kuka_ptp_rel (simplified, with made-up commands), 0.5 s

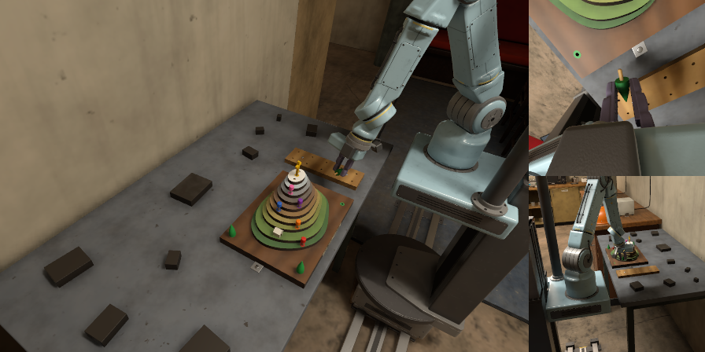R joints -49 29 -1 136 -53 -4 31, 322 306 880, 16 23 -96, 95 -32 8, 17. Torso joints 521. Base. Camera 168 1048 1445, 37 -67 -64, -85 -52 5

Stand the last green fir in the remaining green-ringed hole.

PTP_REL {A1 0.57, A2 3.47, A3 13.35, A4 -7.83, A5 -9.55, A6 35.04, A7 -23.70}
GRIP(0.0)
